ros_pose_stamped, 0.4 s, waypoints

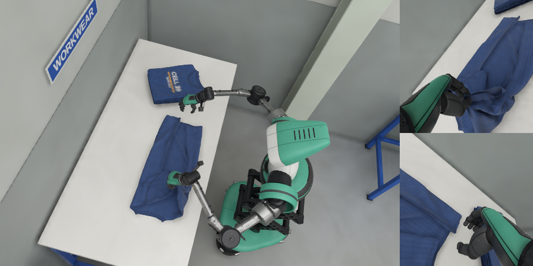R 639 -264 963, 0 0 -100, 100 -1 0, 41, tips 15 19 124, 21 75 125, 4 74 125, -12 75 122, -28 77 109. L 564 221 985, -13 5 -99, -93 34 14, 0, tips 17 -46 121, 21 -60 126, 5 -53 124, -13 -51 122, -28 -53 109. Base. Camera 477 905 2623, 3 -53 -85, -96 -24 12
right_pose: {position: {x: 0.6386, y: -0.2640, z: 0.9632}, orientation: {x: -0.709, y: -0.705, z: 0.001, w: 0.002}}
right_gripper: {position: 0.0406}
right_thumb: {thumb_x: 0.0153, thumb_y: 0.0190, thumb_z: 0.1243}
right_index: {index_x: 0.0207, index_y: 0.0747, index_z: 0.1253}
right_middle: {middle_x: 0.0040, middle_y: 0.0745, middle_z: 0.1249}
right_ring: {ring_x: -0.0124, ring_y: 0.0751, ring_z: 0.1218}
right_little: {little_x: -0.0279, little_y: 0.0768, little_z: 0.1090}
left_pose: {position: {x: 0.5635, y: 0.2210, z: 0.9847}, orientation: {x: 0.574, y: -0.816, z: -0.060, w: 0.038}}
left_gripper: {position: 0.0000}
left_thumb: {thumb_x: 0.0174, thumb_y: -0.0463, thumb_z: 0.1213}
left_index: {index_x: 0.0205, index_y: -0.0600, index_z: 0.1264}
left_middle: {middle_x: 0.0046, middle_y: -0.0533, middle_z: 0.1239}
left_ring: {ring_x: -0.0128, ring_y: -0.0507, ring_z: 0.1217}
left_little: {little_x: -0.0278, little_y: -0.0527, little_z: 0.1094}
base: {forward: 0.0000, left: 0.0000, turn_left: 0.000}

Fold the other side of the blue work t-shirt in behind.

right_pose: {position: {x: 0.6383, y: -0.2638, z: 0.9635}, orientation: {x: -0.709, y: -0.705, z: 0.001, w: 0.002}}
right_gripper: {position: 0.0413}
right_thumb: {thumb_x: 0.0152, thumb_y: 0.0191, thumb_z: 0.1243}
right_index: {index_x: 0.0208, index_y: 0.0749, index_z: 0.1254}
right_middle: {middle_x: 0.0040, middle_y: 0.0747, middle_z: 0.1250}
right_ring: {ring_x: -0.0128, ring_y: 0.0746, ring_z: 0.1220}
right_little: {little_x: -0.0278, little_y: 0.0769, little_z: 0.1089}
left_pose: {position: {x: 0.6038, y: 0.2200, z: 0.9667}, orientation: {x: 0.585, y: -0.810, z: -0.028, w: 0.017}}
left_thumb: {thumb_x: 0.0188, thumb_y: -0.0672, thumb_z: 0.1103}
left_index: {index_x: 0.0194, index_y: -0.0397, index_z: 0.1181}
left_middle: {middle_x: 0.0049, middle_y: -0.0485, middle_z: 0.1217}
base: {forward: -0.0001, left: 0.0000, turn_left: 0.000}
